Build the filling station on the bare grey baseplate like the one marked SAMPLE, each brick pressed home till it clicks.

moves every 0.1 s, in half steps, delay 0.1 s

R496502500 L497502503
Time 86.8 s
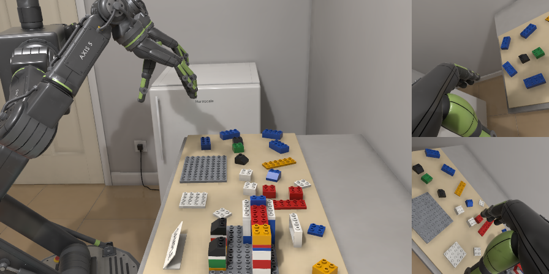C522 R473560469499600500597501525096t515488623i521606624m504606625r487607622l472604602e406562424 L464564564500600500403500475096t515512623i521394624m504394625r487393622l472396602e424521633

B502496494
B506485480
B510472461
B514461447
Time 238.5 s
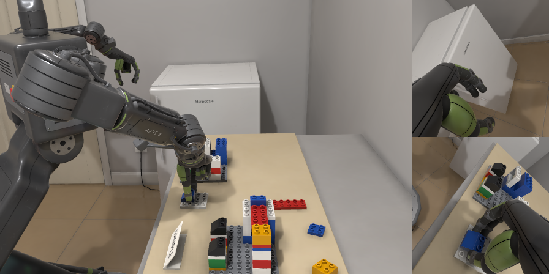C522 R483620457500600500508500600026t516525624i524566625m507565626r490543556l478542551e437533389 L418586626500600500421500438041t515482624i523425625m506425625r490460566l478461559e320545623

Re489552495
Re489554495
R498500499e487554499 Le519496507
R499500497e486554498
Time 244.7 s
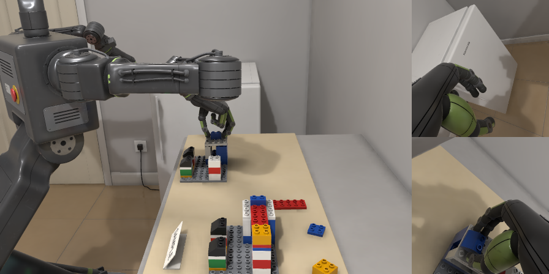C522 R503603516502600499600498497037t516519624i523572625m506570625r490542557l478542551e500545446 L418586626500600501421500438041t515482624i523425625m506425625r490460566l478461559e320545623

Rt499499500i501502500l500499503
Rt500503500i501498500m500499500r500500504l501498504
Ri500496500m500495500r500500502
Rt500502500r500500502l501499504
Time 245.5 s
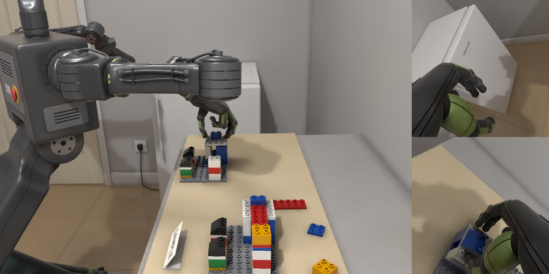C522 R503604516502600499600498497052t515513624i524580625m506581625r490541565l479539559e500545446 L418586626500600501421500438041t515482624i523425625m506425625r490460566l478461559e320545623

R486464491500502500500
R470474473500506500500
R455494459499510502500
R461516469
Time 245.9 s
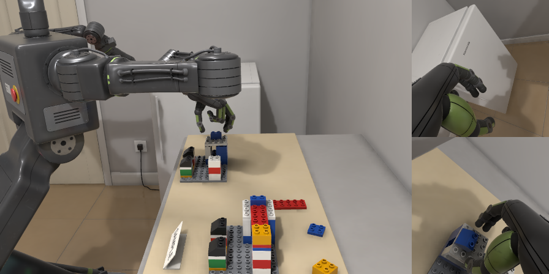C522 R500598513502600500600498495052t515513624i524580625m506581625r490541566l478539559e500543445 L418586626500600500421500438041t515482624i523425625m506425625r490460566l478461559e320545623

R480530486499504502500
R492530498
R495522502500500500500e499508493
R495518502m500500501e498502495
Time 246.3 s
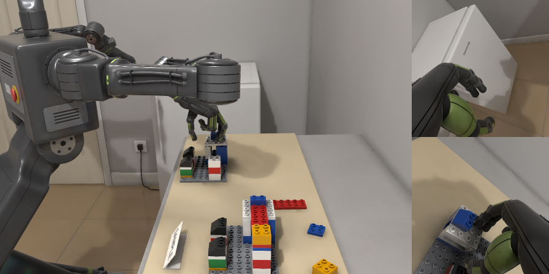C522 R495603509501600499600499491052t515513624i524580625m506580624r490541566l478539559e500546444 L418586626500600501421500438041t515482624i523425625m506425625r490460566l478461559e320545623

R490524502
R490530502
R490534502i501500501m501501502
R490534502498498508500
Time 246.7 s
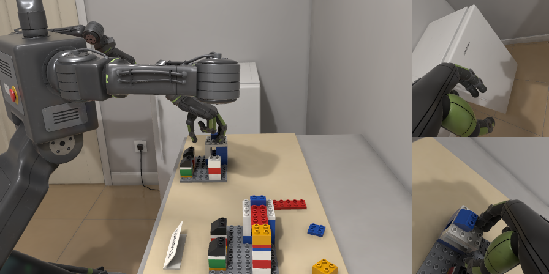C522 R495604509504600500599496490052t515513624i523580624m506580624r490541566l478539559e500546445 L417586626500600501421500438041t515482624i523425625m506425625r490460566l478461559e320545623

Rm501501502
R490532502
hold
R490530502i502501502m501501503
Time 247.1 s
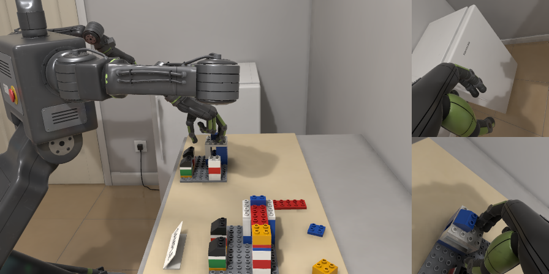C522 R495604509506600501599494490052t515513624i523580625m506580624r490541566l478539559e500547445 L417586626500600501421500438041t515482624i523425625m506425625r490460566l478461559e321545624

R495518502m502501503
R497508501
R499506502i502501501
R497504503
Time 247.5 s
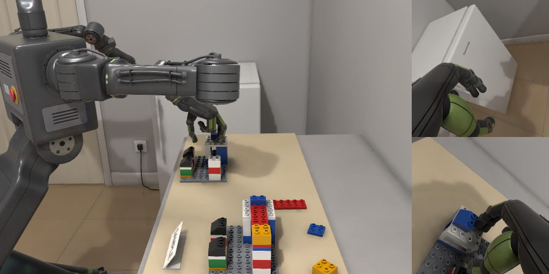C522 R495604509504600500599496490051t515513624i524579626m507579626r490541566l478539559e500546445 L418586626500600500421500438041t515482624i523425625m506425625r490460566l478461559e321545624

R497488503499494506500i501502500
R499472502498486504500m500503501
R507464503499466502500i499500499m499501499
R513468506500446500500m499500498
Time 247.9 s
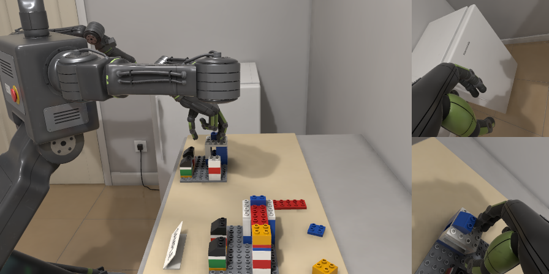C522 R496601509501600499600499495052t515513624i525581626m508581627r490541566l478539559e499545442 L418586626500600500421500438041t515482624i523425625m506425625r490460566l478461559e320545623

R515476505502436501500m499499498
R516484503502432501500
R514490502500430500500
R511494501500430500500
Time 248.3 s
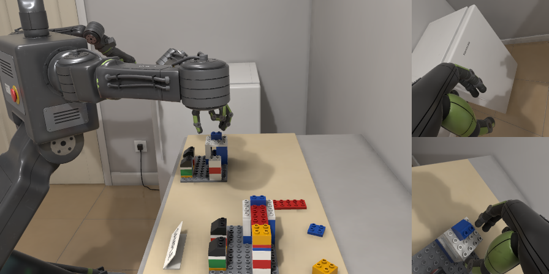C522 R500596510500600500592500538052t515513624i524580626m506580625r490541566l478539559e492544426 L418586626500600501421500438041t515482624i523425625m506425625r490460566l478461559e320545623

R505496498500430500500
R503498495500428500500
R502500492500428500500
R500502491500430500500
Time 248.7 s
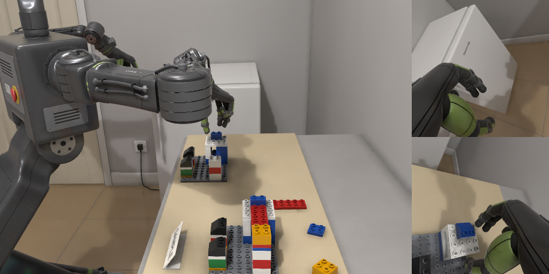C522 R502595509500600499560501580052t515513624i524580626m506580625r490541566l478539559e483545414 L418586626500600500421500438041t515482624i523425625m506425625r490460566l478461559e320545623

R495506491500438500500
R493510492500450500500
R493514492500464500500
R494518495501476498500
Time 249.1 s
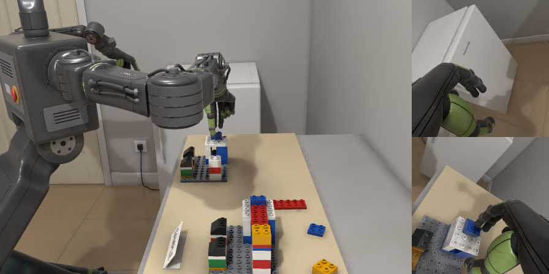C522 R502597507500600499520501598052t515513624i524580626m506580625r490541566l478539559e480546411 L418586626500600500421500438041t515482624i523425625m506425625r490460566l478461559e320545623

R495518497501488498500
R496518498500496500500
R495520497
R495526496
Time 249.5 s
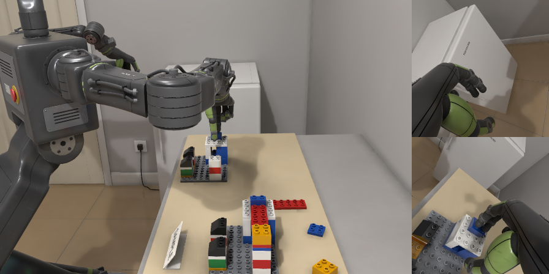C522 R502599507501600501509499600052t515513624i524580625m506580625r490541566l478539559e480546410 L417586626500600501421500438041t515482624i523425625m506425625r490460566l478461559e320545623

R494534493
R495536491m500500501
R495536491
Ri499500501
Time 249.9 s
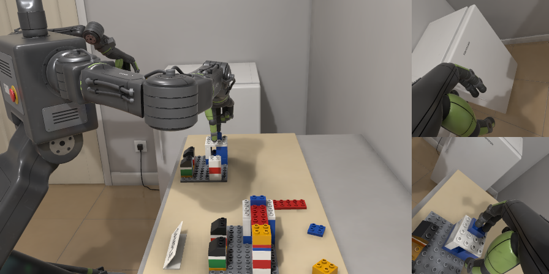C522 R502600507501600504508495600052t515513624i524580625m506580624r490541566l478539559e479546409 L417586626500600501421500438041t515482624i523425625m506425625r490460566l478461559e320545623

Rm500500502
R495536491
R495534491
R495522496
R496508498i499501501m501501502
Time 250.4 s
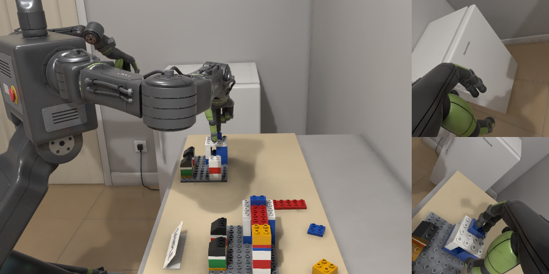C522 R502600507501600506508494599051t515513624i524580625m506580624r490541566l478539559e479546409 L417586626500600500421500438041t515482624i523425625m506425625r490460566l478461559e321545624

R496506498m501501502
R496504500490502502500
R500500504493510501500m500501502
R506496511496522500500i501500500
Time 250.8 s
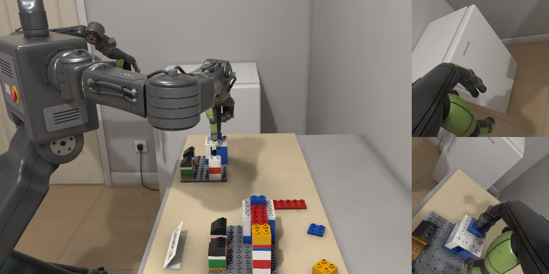C522 R502599507500600502509498600052t515513624i523581626m507580625r490541566l478539559e480546410 L418586626500600500421500438041t515482624i523425625m506425625r490460566l478461559e320545623

R512494521496540500500e518490519 Le516502508
R516494527498554499500m499501500
R516494532498562499500m499500499
R511496529500568500500
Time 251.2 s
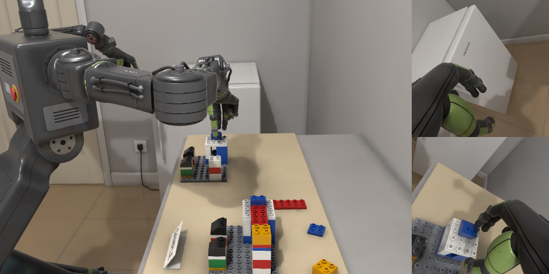C522 R505598511500600500535500594052t515513624i524580626m507581627r490541566l478539559e483545414 L418586626500600501421500438041t515482624i523425625m506425625r490460566l478461559e320545623

R506496525501570498500m500500499e536492547 Le518504508
R502498521501570498500
R494498517500570500500
R487502514500570500500
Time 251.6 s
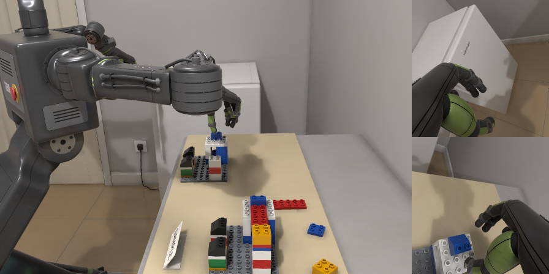C522 R508598516501600500576500565052t515513624i524580626m506580626r490541566l478539559e490543423 L418586626500600501421500438041t515482624i523425625m506425625r490460566l478461559e320545623

R482504511500570500500e537496577
R477506507500568500500e533496577
R472510503500560500500
R474514499500550500500
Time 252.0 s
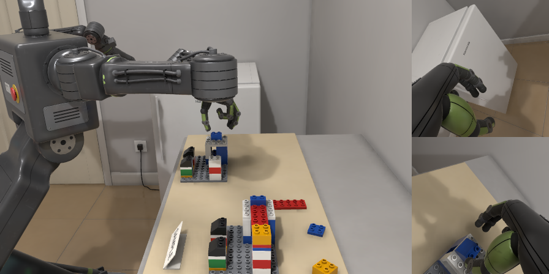C522 R505599518501600500598499520052t515513624i524580626m506581626r490541566l478539559e498543440 L418586626500600501421500438041t515482624i523425625m506425625r490460566l478461559e320546623

R479520497499534502500e506508525 Le518490508
R487526499497520501500
R491524500498510499500
R493520501
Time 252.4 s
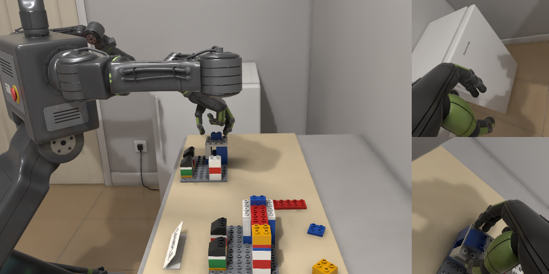C522 R501603518501600499600499493052t515513624i524580626m506581626r490541566l478539559e501544450 L418586626500600501421500438041t515482624i523425625m506425625r490460566l478461559e320545623

R493518501
R491524500
R491530500
R489534499i500499500m501499501
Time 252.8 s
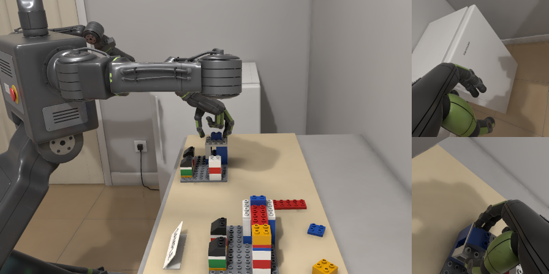C522 R501604518504600500600496491052t515513624i524580625m506581625r490541566l478539559e501546452 L417586626500600501421500438041t515482624i523425625m506425625r490460566l478461559e320545623

R489534499498498510500
R489534499
Rm501499502
hold
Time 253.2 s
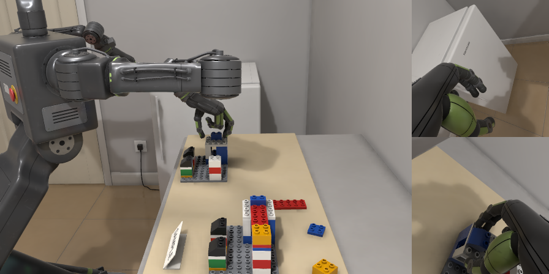C522 R501604518506600500599494491052t515513624i523580625m506581624r490541566l478539559e502546452 L417586626500600501421500438041t515482624i523425625m506425625r490460566l478461559e320545624

R489530499
R494520499m501499503
R496508498
R496504498m502499503
R496502500
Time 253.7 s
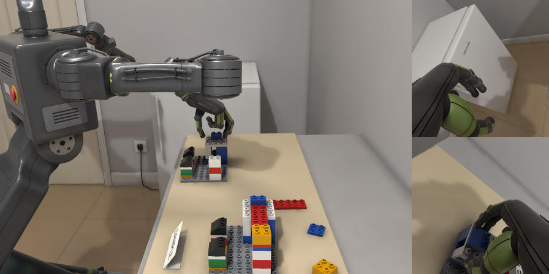C522 R501604518504600499600496491051t515513624i524580625m506579625r490541566l478539559e501546452 L418586626500600500421500438041t515482624i523425625m506425625r490460566l478461559e320545624

R495488497m501501502
R501472489500500504500
R519462463502506501500m500501499
R536464431502514501500m499500498
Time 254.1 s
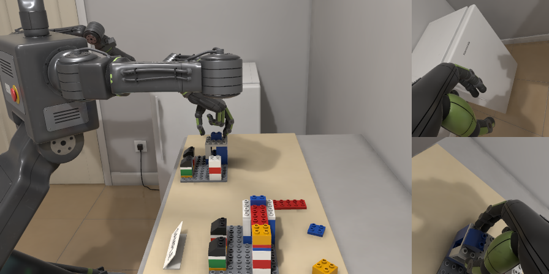C522 R501601517501600499600499491051t515513624i524579625m507580627r490541566l478539559e501544450 L418586626500600500421500438041t515482624i523425625m506425625r490460566l478461559e320545623

R547478407500518500500e461492389
R552492396500518500500
R553500394500520500500
R550504395500520500500
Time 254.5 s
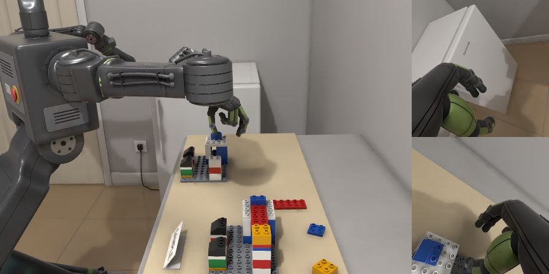C522 R511597499500600500598500479051t515513624i524579625m506580625r490541566l478539559e493543429 L418586626500600501421500438041t515482624i523425625m506425625r490460566l478461559e320545623

R549506395498520499500
R548508392498520499500
R544508390499520497500
R542510389501520498500
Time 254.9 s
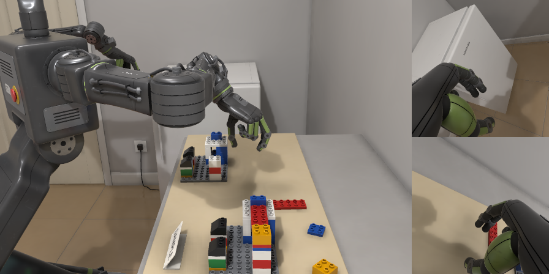C522 R523598475500600499594500465051t515513624i524579625m506580625r490541566l478539559e479546410 L418586626500600500421500438041t515482624i523425625m506425625r490460566l478461559e320545623

R540510389500520500500
R538512390500520500500
R536512389499522497500e455508473
R532512387499522497500e461510480
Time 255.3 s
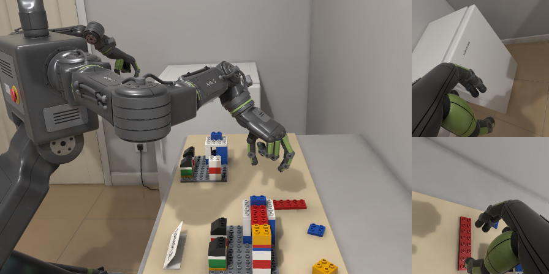C522 R532601451499600500587501452051t515513624i524579625m506580625r490541566l478539559e466547399 L418586626500600501421500438041t515482624i523425625m506425625r490460566l478461559e320545623

R529514388500520500500e466506482
R529514388500520500500e478504490
R526516386499520497500
R524518386499520497500
